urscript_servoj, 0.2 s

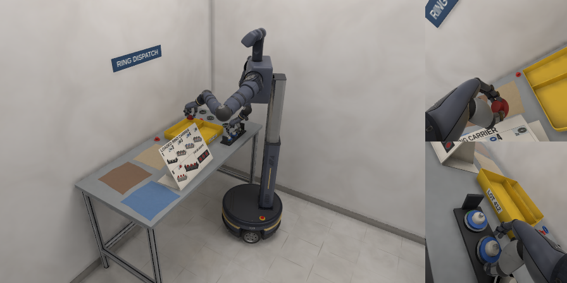R joints 14 45 -103 119 -34 -76 100, 193 -130 44, 1 0 -100, 99 14 1, 65, tips 14 7 124, 24 87 125, 7 87 126, -10 41 65, -22 40 58. L joints 64 60 -79 130 34 -65 63, 489 170 327, 14 -4 -99, -96 25 -14, 20, tips 16 -28 125, 24 -62 126, 6 -64 125, -10 -43 56, -22 -42 51. Torso joints 931. Base. Camera 135 2033 1246, 9 -85 -51, -99 -10 0
servoj([0.2490, 0.7896, -1.7981, 2.0785, -0.5857, -1.3284, 1.7531]) # right
rq_move(82) # right
set_thumb([0.014, 0.007, 0.124]) # right
set_index([0.024, 0.087, 0.125]) # right
set_middle([0.007, 0.087, 0.126]) # right
set_ring([-0.010, 0.041, 0.065]) # right
set_little([-0.022, 0.040, 0.058]) # right
servoj([1.1238, 1.0424, -1.3828, 2.2649, 0.5855, -1.1321, 1.1073]) # left
rq_move(202) # left
set_thumb([0.016, -0.028, 0.125]) # left
set_index([0.024, -0.062, 0.126]) # left
set_middle([0.006, -0.064, 0.125]) # left
set_ring([-0.010, -0.043, 0.056]) # left
set_little([-0.022, -0.042, 0.051]) # left
set_torso([0.931])
set_base([0.000, 0.000, 0.0000])

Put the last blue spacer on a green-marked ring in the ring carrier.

servoj([0.2578, 0.8298, -1.7839, 2.1808, -0.5663, -1.3694, 1.7032]) # right
rq_move(77) # right
set_thumb([0.015, 0.006, 0.124]) # right
set_middle([0.007, 0.088, 0.126]) # right
set_ring([-0.010, 0.040, 0.066]) # right
set_little([-0.021, 0.040, 0.058]) # right
rq_move(242) # left
set_thumb([0.017, -0.041, 0.122]) # left
set_index([0.023, -0.056, 0.124]) # left
set_middle([0.006, -0.058, 0.123]) # left
set_ring([-0.011, -0.043, 0.056]) # left
set_base([0.000, 0.000, -0.0001])
